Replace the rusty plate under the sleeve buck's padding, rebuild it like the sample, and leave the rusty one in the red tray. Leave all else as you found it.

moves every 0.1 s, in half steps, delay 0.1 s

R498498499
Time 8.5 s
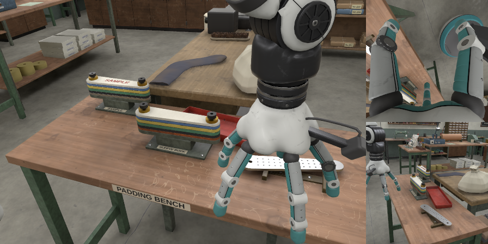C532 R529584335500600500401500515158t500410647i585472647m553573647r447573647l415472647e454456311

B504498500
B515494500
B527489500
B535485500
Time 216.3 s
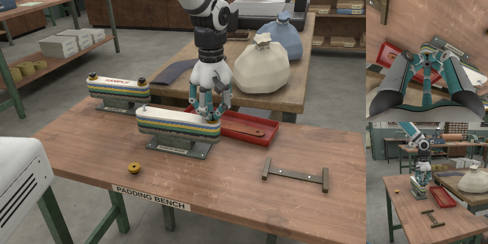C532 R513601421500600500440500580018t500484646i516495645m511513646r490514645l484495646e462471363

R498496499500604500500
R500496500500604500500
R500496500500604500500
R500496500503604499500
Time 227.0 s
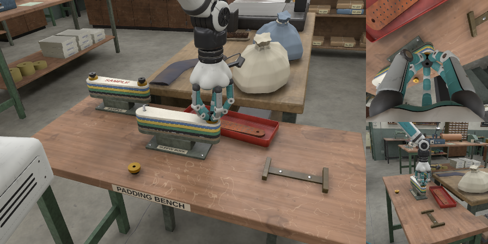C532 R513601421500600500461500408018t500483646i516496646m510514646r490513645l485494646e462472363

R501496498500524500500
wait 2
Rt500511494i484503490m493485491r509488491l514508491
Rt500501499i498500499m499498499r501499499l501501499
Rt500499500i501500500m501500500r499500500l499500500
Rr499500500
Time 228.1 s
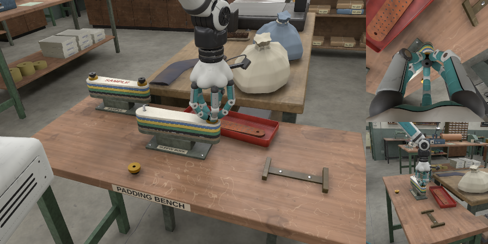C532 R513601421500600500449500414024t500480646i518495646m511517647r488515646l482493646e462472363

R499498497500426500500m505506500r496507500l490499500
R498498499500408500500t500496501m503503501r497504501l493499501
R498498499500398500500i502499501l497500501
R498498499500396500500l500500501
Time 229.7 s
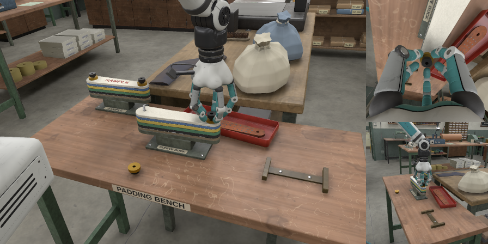C532 R513601421500600500575500566038t500473647i526492647m516522647r484522646l474492647e462472363

R499498497500396500500
R498498499500398500500
R498498499500398500500
R498498499500396500500
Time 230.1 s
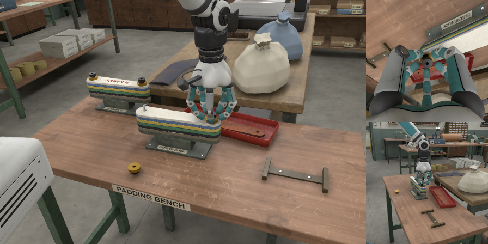C532 R513601421500600500507500600038t500473647i526492647m516522647r484522646l474492647e462472363

R499498497500396500500
R499498497500398500500
R499498497500398500500
R498498499500396500500
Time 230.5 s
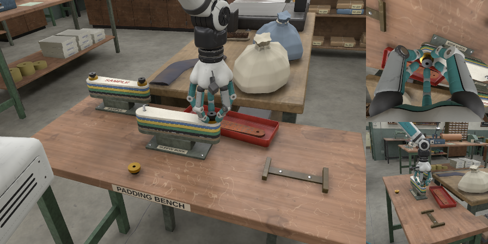C532 R513601421500600500443500582038t500473647i526492647m516522647r484522646l474492647e462472363

R498498499502396501500
R499498497502398501500
R501498498501398498500
R501498498501396498500
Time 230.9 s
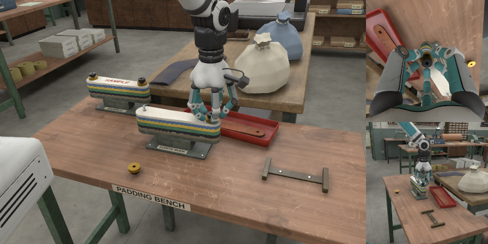C532 R513601421499600500401499510038t500473647i526492647m516522647r484522646l474492647e462472363

R498498499500406500500
R499498497500424500500
R499498497500448500500
R499498497500476500500
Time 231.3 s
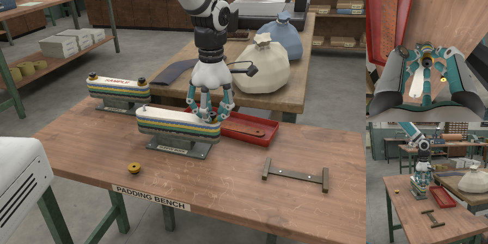C532 R513601421500600500416500445038t500473647i526492647m516522647r484522646l474492647e462472363

hold
R498498499
hold
Rt500503500i497501500m498498500r501498500l503501500
Rt500507500i493502500m496495500r503496500l507502500
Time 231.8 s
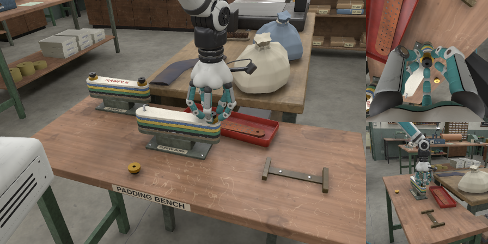C532 R513601421500600500423500437038t500473647i526492647m516522647r484522646l474492647e462472363

R499498497500502500500t500509500i491503500m494492500r505493500l510503500
R499498497500504500500t500505500i495501500m497496500r506492500l506502500
R499498497500516500500t500505500i494501500m497495500r503496500l506502500
R498498499500536500500t500502500i498500500m499498500r501500500l502501500
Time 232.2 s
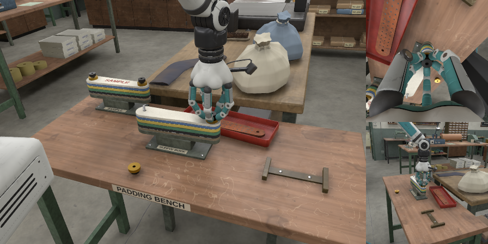C532 R513601421500600500421500439023t500481647i519494647m511516647r488516647l481494647e462472363

R498498499500560500500t500511494i484506490m490486491r509487491l517505490
R499498497500582500500t500520487i471510479m482477480r517476480l529509479
R499498497501596498500t500521486i471510478m482476479r517476480l530509478
R499496497501602498500t500522486i469511476m481475477r519475478l532508476
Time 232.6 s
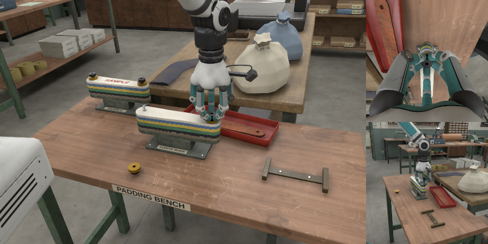C532 R513601421500600500401500484018t500484646i516494646m510513646r489514646l483496646e462472363

R498496499500604500500t500527480i463513467m477469467r523470468l539509466
R498496499500604500500t500528479i462514466m476468466r524469467l540509465
R498496499500604500500m476469466
R498496499502604501500t500528479i463515465m476468465l540509464
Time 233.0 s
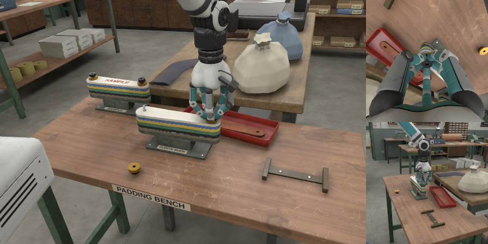C532 R513601421500600500413500549017t500484645i515493646m510513646r489513645l484496646e462472363

R500496500500604500500
R500496500500602500500
R500496500500602500500
R500496500500604500500i463517465m475469465
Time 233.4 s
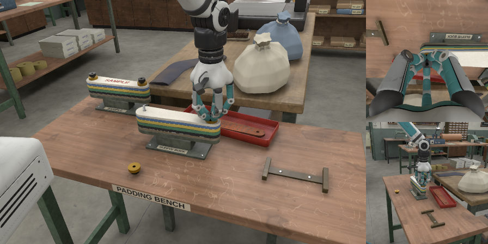C532 R513602421500600500481500598017t500484645i515493646m510513646r489513645l484496646e462472363

R500496500500604500500
R500496500501604498500
R501496498501604498500i464517465l540508464
R501496498502604501500
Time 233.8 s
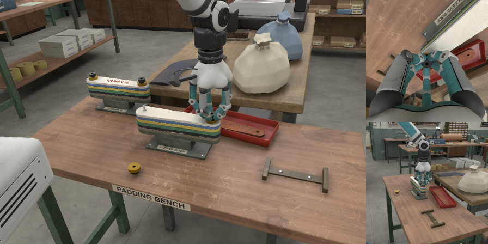C532 R513602421500600500555500583017t500484645i515493645m510513645r489513645l484496646e462472363

R501496498502604501500
R501496498500602500500
R501496498500602500500
R501496498500604500500
